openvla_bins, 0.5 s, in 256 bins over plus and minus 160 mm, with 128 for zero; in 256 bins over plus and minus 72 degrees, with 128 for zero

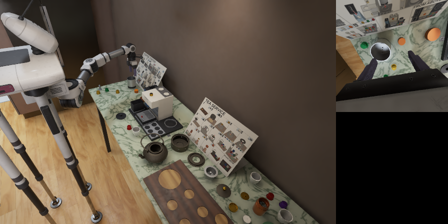R -313 -352 1691, -4 79 61, 53 53 -66, 86. Base. Camera 964, 4 -78 -62

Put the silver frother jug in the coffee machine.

108 134 165 128 128 128 199 128 128 128
